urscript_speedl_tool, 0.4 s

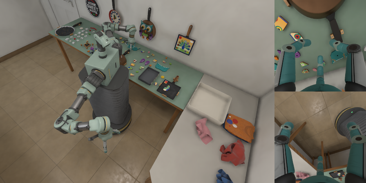R -153 923 289, 0 100 0, 2 0 100, 142, tips 0 -82 147, 71 41 147, -71 41 147. L -29 1004 1412, -6 100 -1, -85 -5 52, 56, tips 0 36 146, 31 -18 147, -31 -18 147. Base. Camera 1128, 4 80 60, 100 -5 0

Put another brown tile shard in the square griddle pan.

speedl(in_tool([0.001, 0.000, 0.000, 0.00, 0.00, 0.00]), a=5) # right
rq_move(0) # right
set_thumb([0.000, 0.000, 0.000]) # right
set_index([0.000, 0.000, 0.000]) # right
set_middle([0.000, 0.000, 0.000]) # right
speedl(in_tool([-0.075, 0.230, 0.011, -0.06, 0.11, -0.64]), a=5) # left
rq_move(154) # left
set_thumb([0.000, 0.000, 0.000]) # left
set_index([0.000, 0.000, 0.000]) # left
set_middle([0.000, 0.000, 0.000]) # left
set_base([0.000, 0.000, 0.000])
